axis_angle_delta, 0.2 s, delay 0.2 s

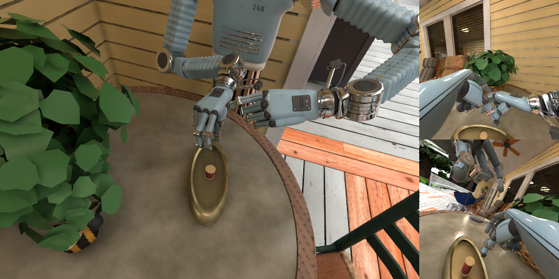R 498 29 872, 37 18 -91, 91 -25 33, 46, tips 16 58 127, 25 121 128, 6 121 127, -9 63 72, -21 61 62. L 463 100 992, -40 -53 -75, -59 77 -23, 39, tips 17 -45 128, 16 -133 128, 7 -69 81, -10 -63 71, -21 -61 63. Camera 925 118 1372, -64 -15 -75, -30 95 7

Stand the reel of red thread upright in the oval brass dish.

done
